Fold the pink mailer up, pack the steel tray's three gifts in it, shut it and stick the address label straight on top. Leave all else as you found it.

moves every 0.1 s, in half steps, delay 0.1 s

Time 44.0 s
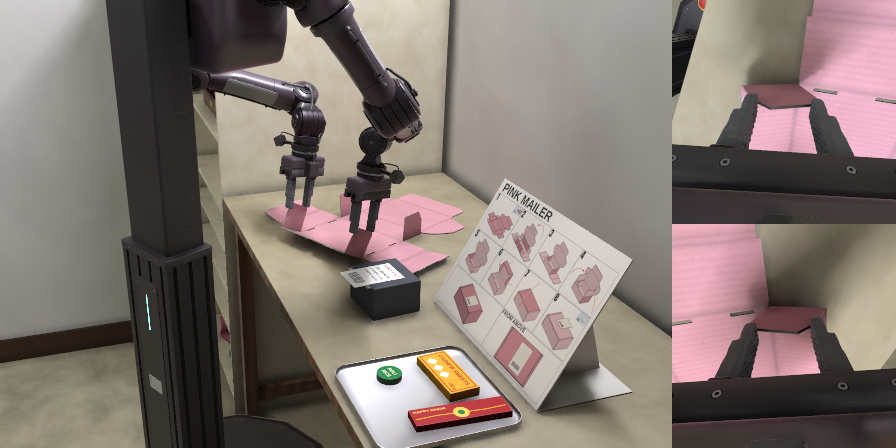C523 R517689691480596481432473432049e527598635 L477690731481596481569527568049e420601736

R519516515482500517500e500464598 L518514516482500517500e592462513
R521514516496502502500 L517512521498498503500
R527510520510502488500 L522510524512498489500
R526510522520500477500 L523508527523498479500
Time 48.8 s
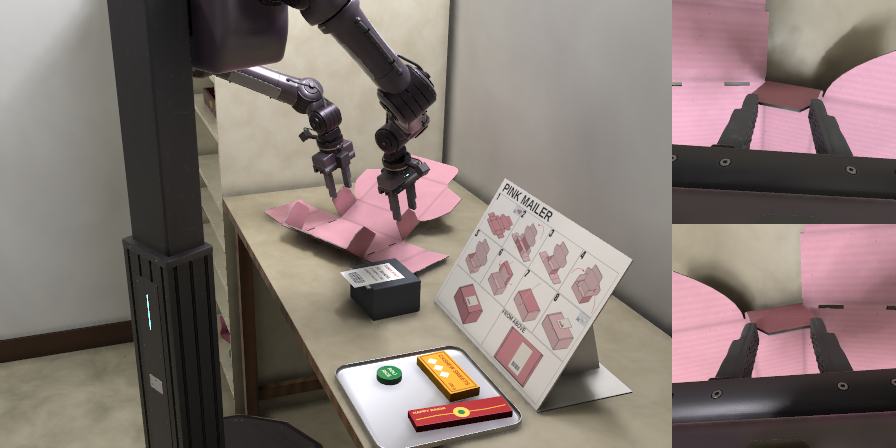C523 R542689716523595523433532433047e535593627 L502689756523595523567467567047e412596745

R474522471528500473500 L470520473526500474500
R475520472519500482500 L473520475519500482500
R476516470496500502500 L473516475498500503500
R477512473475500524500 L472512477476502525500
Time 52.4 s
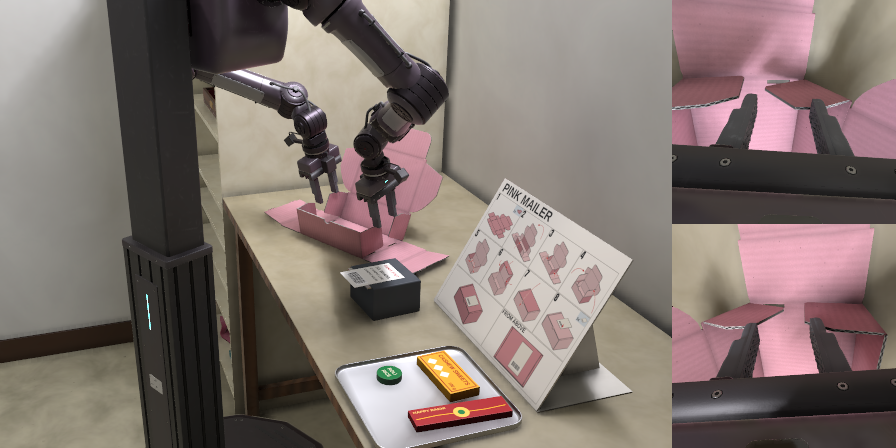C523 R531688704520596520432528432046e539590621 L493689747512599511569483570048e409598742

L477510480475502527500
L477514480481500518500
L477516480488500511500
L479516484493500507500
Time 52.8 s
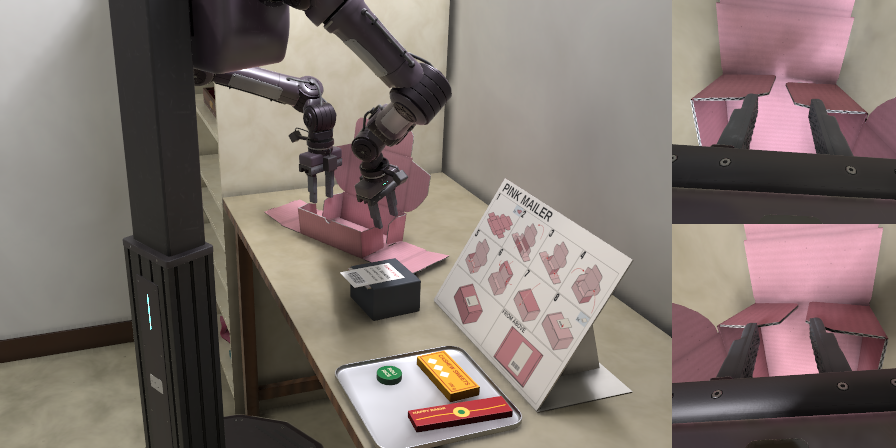C523 R531688704521595521432530433046e539590620 L490690743500600499571501571046e416599740

L485514490496500507500
R494510491
R494500491
R494488491
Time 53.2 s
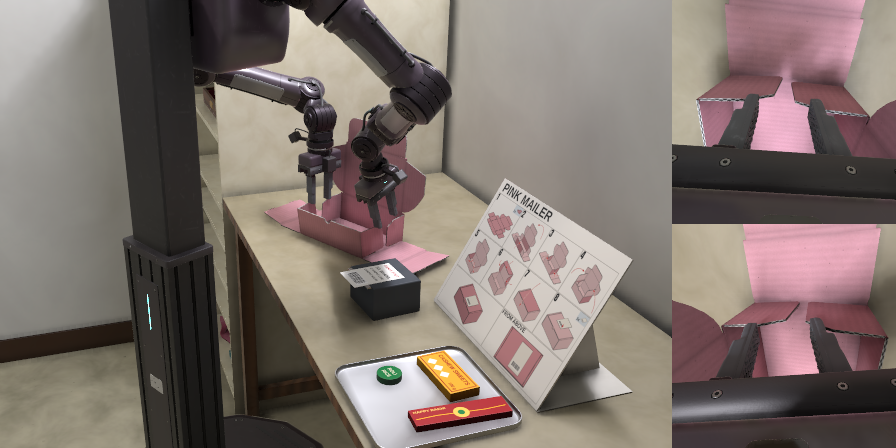C523 R531688704521595521432530433047e539590620 L489690743498600497571503571046e417599739

R491474492
R495466490499504502460
R512482470496526509460
R528502449495552518460
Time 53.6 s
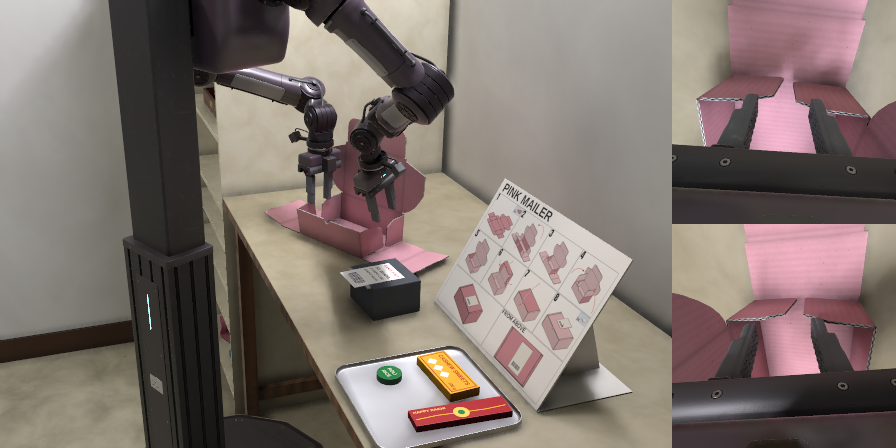C523 R531683700520596518426527438048e540590616 L489690742497600497571504571046e417599739

R535514439494562524500
R538516439494564524460e494504477
R539520444497564519473
R540522450501564513500
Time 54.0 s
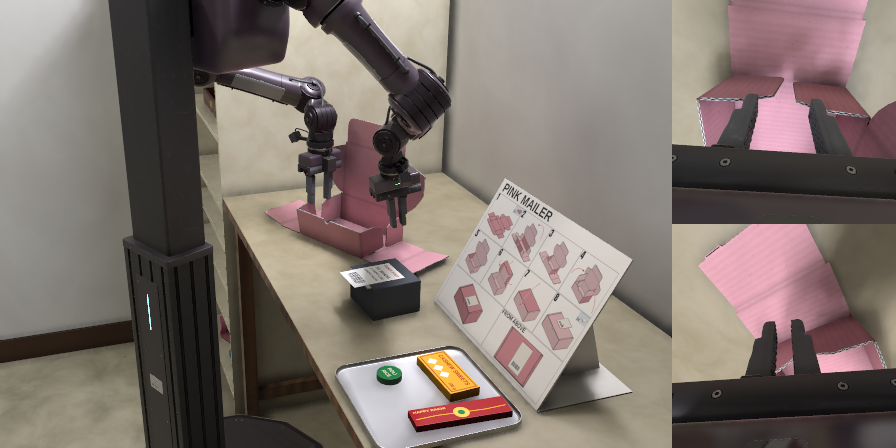C523 R540686687509599508403510480006e538591609 L489690742497600497571504571046e417599739

R543526456506566509500
R546530463509566504500
R547532464511566502500
R546532466511566502500
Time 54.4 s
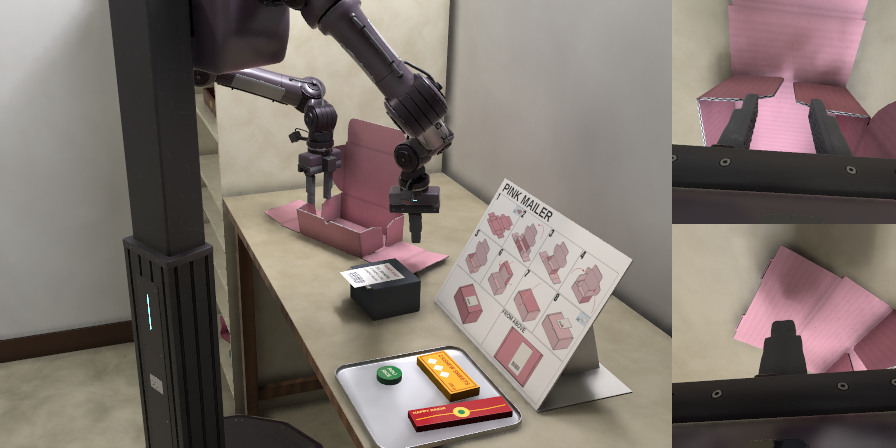C523 R550693678508599510405505530000e534592602 L489690742497600497571504571046e417599739

R546534466511568502500
R543536471509564501500
R533544483507542500500
R519550496503520499500
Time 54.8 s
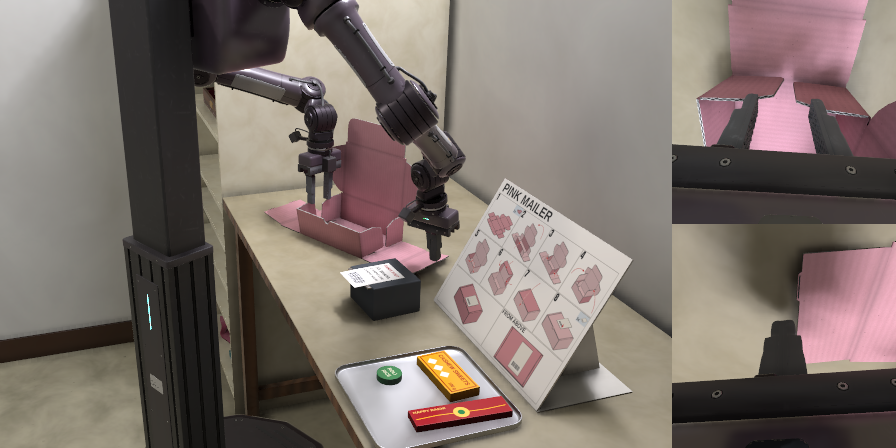C523 R559702672512599512427500568000e530594600 L489690742497600497571504571046e417599739

R507534500
hold
hold
R498498499
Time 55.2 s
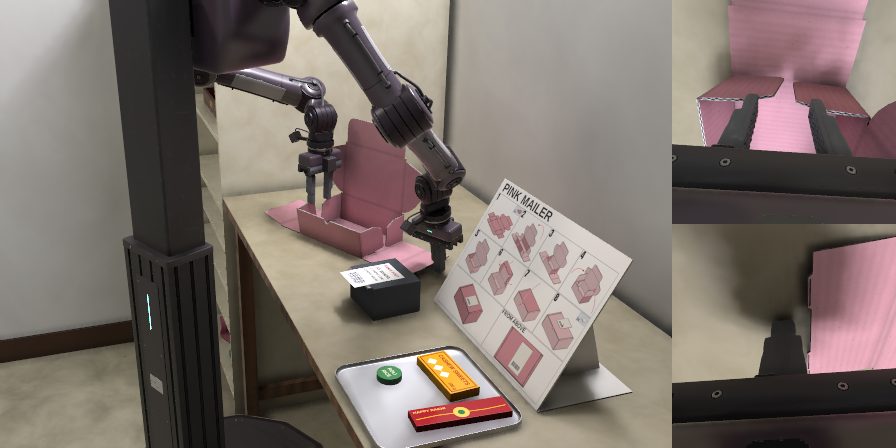C523 R560706672512599512429500571000e529596602 L489690742497600497571504571046e417599739

L492514495500500500496
L492514497
L494514498501500498491
L496514499502500497500
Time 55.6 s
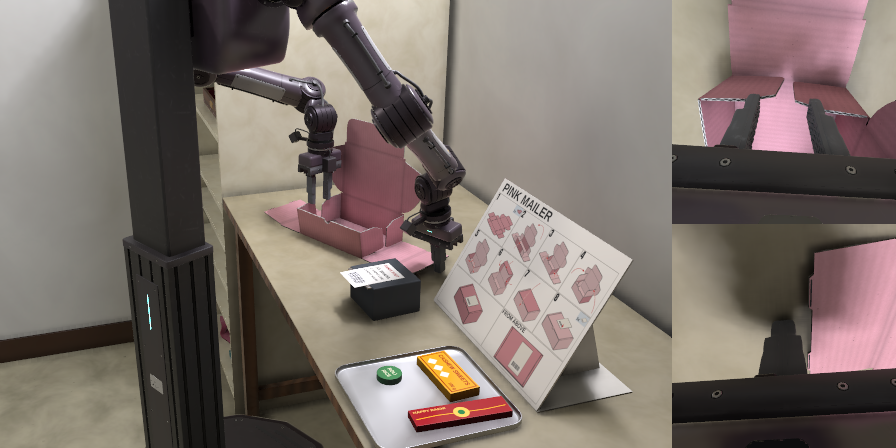C523 R560706672512599512429500570000e529596602 L489690742497600497571504571036e417599739

L496512499502500497500
L496512499504500498500
L494514501504500498500
hold
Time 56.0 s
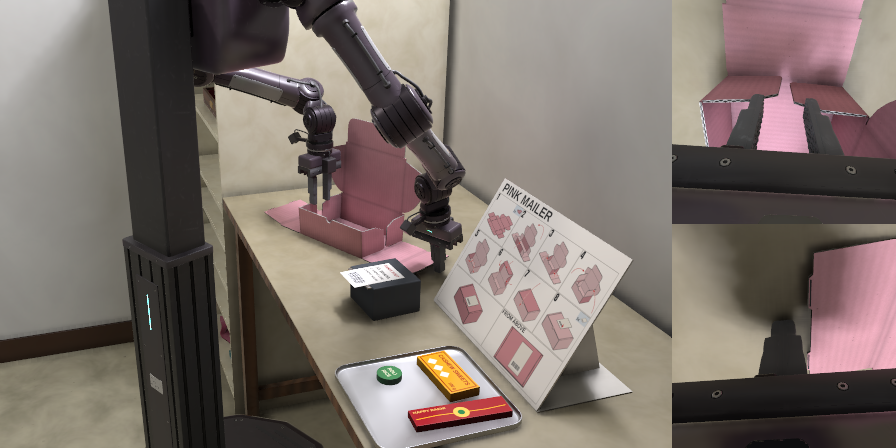C523 R560706672512599512429501570000e529596602 L490691743500600500571500571036e416600739

hold
R487502513 L494516498500500500497
R475504524503502502500
R475490524511502509500 L494516498
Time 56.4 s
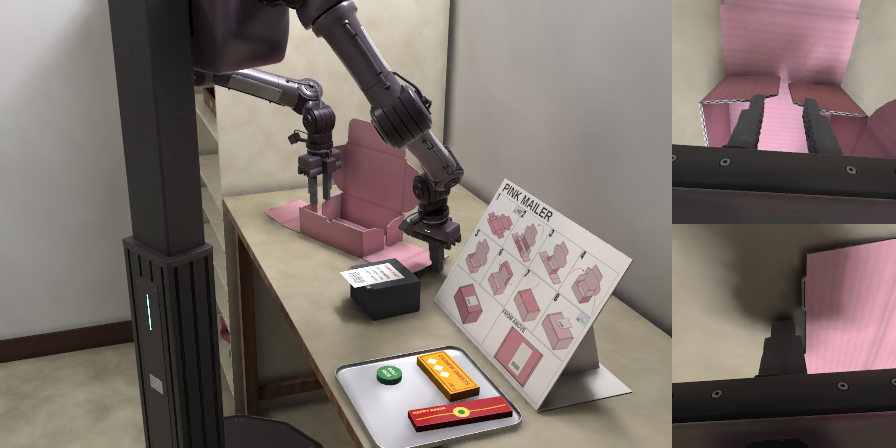C523 R558707674512599513429499571000e528597604 L490691743500600500571499571035e415600739

R481472518520500518500
R475460524525498524500e509486479 L494514498500500500503
R469458530526498526515e508486484 L494514498
R465464532526498526500
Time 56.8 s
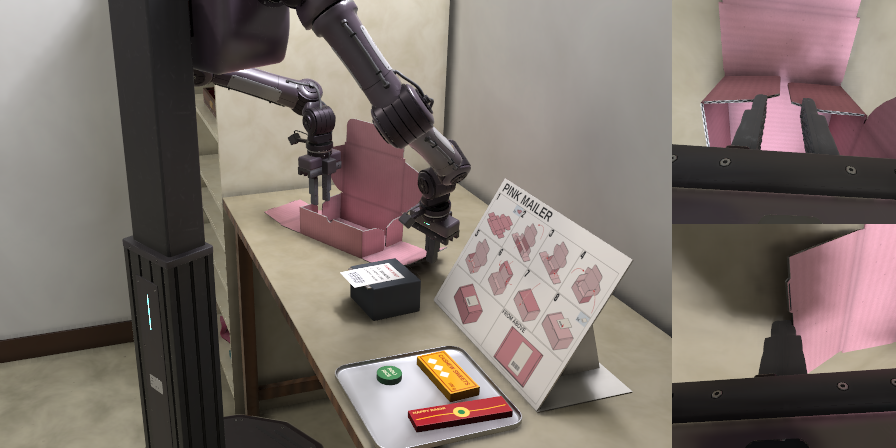C523 R555700677499597526431481570000e529595600 L490691743501600501571499571031e415599739

R463474535525498524535
R463484535520500520500
R465490532515500517540
R466490530510498511540 L490514501499500502500
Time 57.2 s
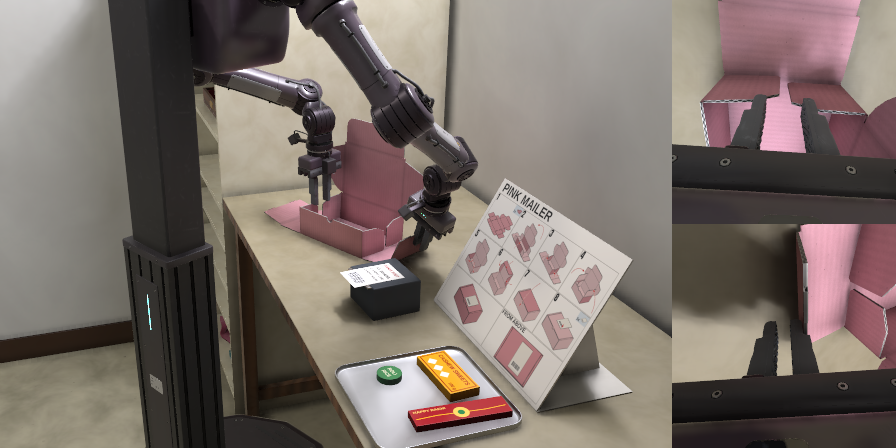C523 R549695684484590541436459565018e529594598 L490691743501600500571499571032e415599739

R464486534507498507540
R461480537509500508532
R459478538511500509522
R457478541512500510500
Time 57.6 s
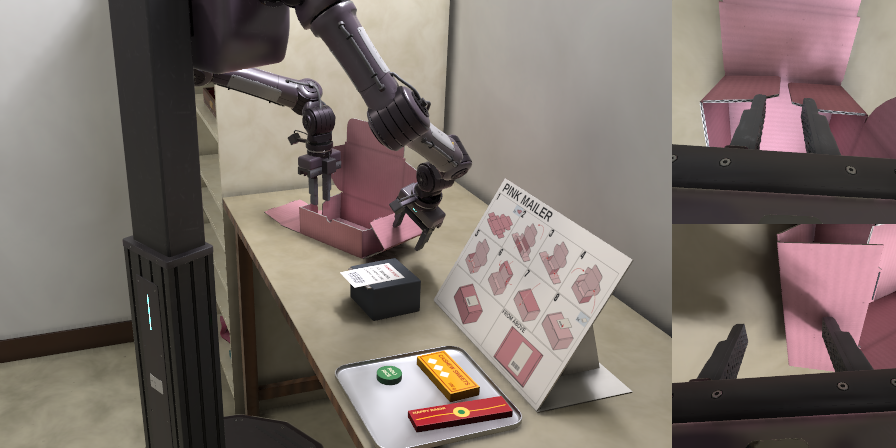C523 R540691692477585548439449561076e527597600 L490691743501600500571499571032e415599740

R457482541511500512500
R458488539510500511500
R459494540507500507494
R461500537504500505500
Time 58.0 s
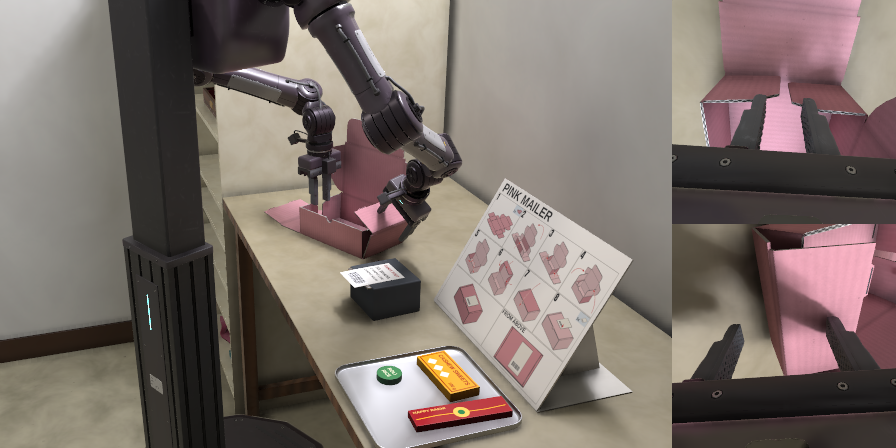C523 R531689701471579554444440557076e524599603 L490691743501600500571499571032e415599739

R464506534503498502492
R474508526499500497500
R482508517493500493500
R489510510485500486494 L493512500
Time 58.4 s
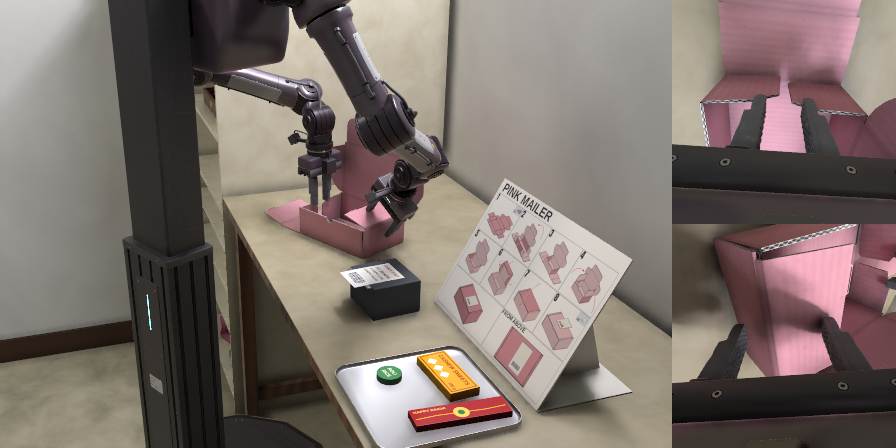C523 R526690706471579554443440557068e522601606 L490691743501600500571499571032e415599739

R495514504478500479489
R500516500474500474500 L493510500
R500518500474500474492
R501518498474500474500
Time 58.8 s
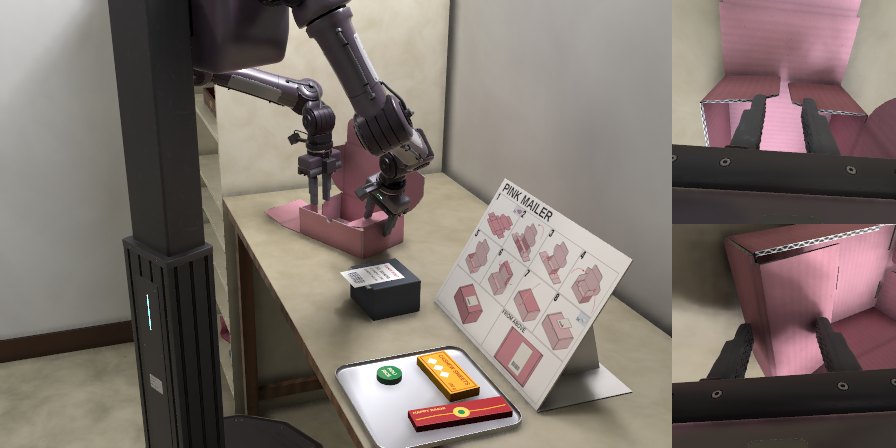C523 R525693707485590540435460565052e522602609 L490691743501600500571499571033e415599739

R501520498474500474490
R503522495473500475491e501504539
R502522497477500477490e501502539
R504524493480500480491
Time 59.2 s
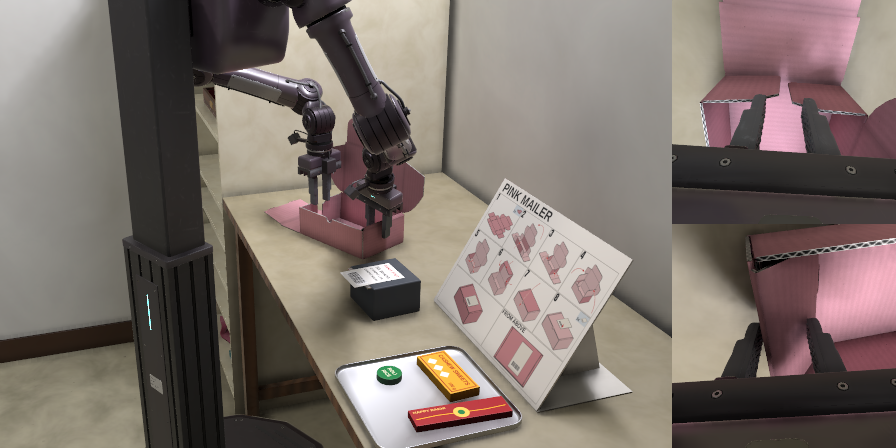C523 R526698706505598520430489570041e521603617 L490691743501600500571499571033e415599739

R505518492485500483490
R508510491492500490486
R508504491497500498477
R508500491
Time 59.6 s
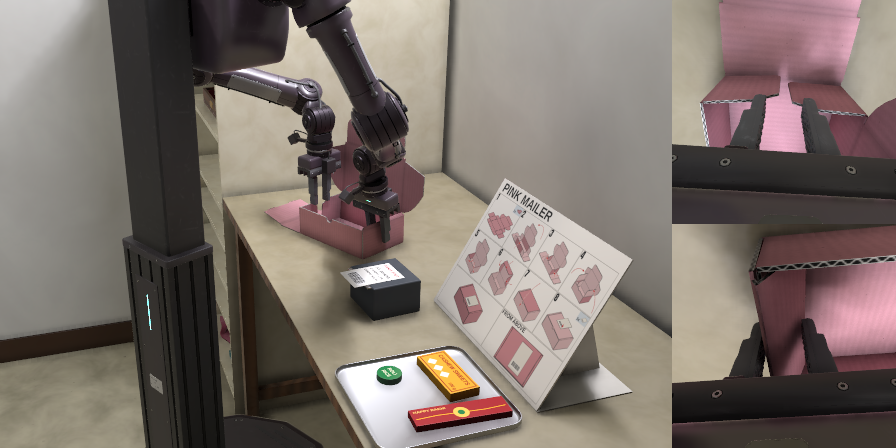C523 R528700705512598513429500571022e521603620 L490691743501600500571500571033e415599739

R507498493500500500490
R503496495500500500492
R503494495498500499493
R503494495498500499493
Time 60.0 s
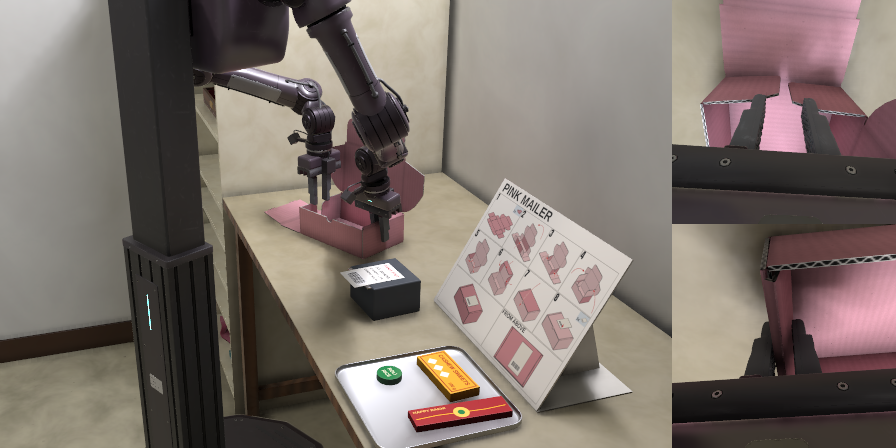C523 R528700704512598512429500571013e521603620 L489691743501600500571500571033e415599739

hold
R503498495500500500493
R503498495500500500493
R503498495500500500493
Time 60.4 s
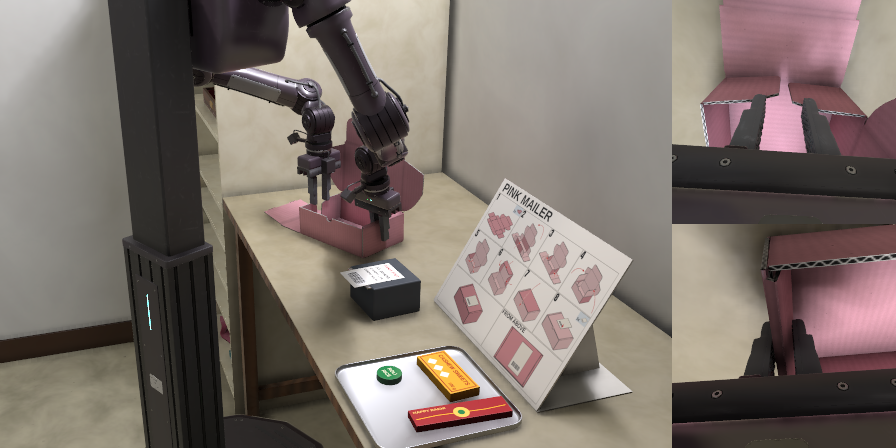C523 R528700704512598513429499571014e521603619 L489691743501600500571500571033e415599740

hold
R504498498498500499494
R504498498498500499494
R502498497500500500494
